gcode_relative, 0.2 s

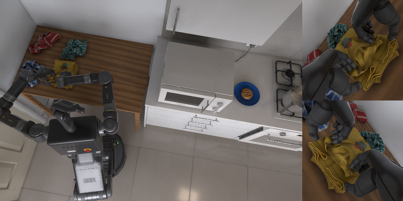R 506 127 855, 0 0 -100, 99 17 0, 37, tips 15 21 124, 21 73 125, 4 73 125, -12 73 122, -27 75 109. L 541 246 855, 0 0 -100, -76 65 0, 37, tips 15 -21 124, 21 -73 125, 4 -73 126, -13 -73 122, -28 -75 109. Base. Camera -274 -377 2441, 33 -8 -94, -11 -99 5

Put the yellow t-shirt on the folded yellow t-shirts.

T1 G91 G1 X0.0 Y0.2 Z-5.6 A0.0 B0.0 C0.0 S37.6
T2 G91 G1 X-0.5 Y-0.1 Z-5.7 A0.0 B0.0 C0.0 S36.8
